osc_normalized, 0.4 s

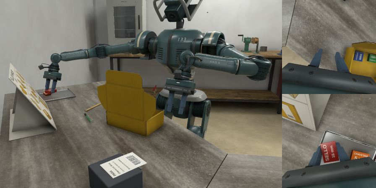R 462 -679 59, 38 5 -92, 12 -99 -1, 43. L 506 221 131, 38 -1 -92, 0 -100 0, 40. Base. Camera 1287 605 466, -78 -55 -30, -57 82 -1

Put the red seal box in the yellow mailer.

[-0.007, 0.234, 0.200, 0.000, 0.000, 0.000, 0.47, 0.000, 0.000, 0.000, 0.000, 0.000, 0.000, 0.27, 0.000, 0.000, 0.000]
